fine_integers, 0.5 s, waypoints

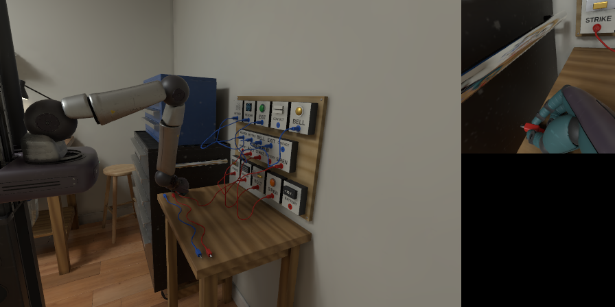R 466 278 13, -12 71 -70, 99 17 0, 0, tips 17 35 124, 16 57 125, 7 44 71, -10 40 63, -21 40 57. Base. Camera 200 -785 456, 46 86 -23, 89 -46 4
46622,27832,1285,-15818,-18692,-6636,30,1657,3515,12446,1595,5697,12541,659,4393,7128,-960,4018,6328,-2105,3952,5668,0,0,0

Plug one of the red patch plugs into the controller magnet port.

48569,23933,6458,-17801,-17084,-7029,0,1592,4126,12244,1688,5111,12354,644,4412,6571,-956,4020,5859,-2075,3992,5359,13,9,1
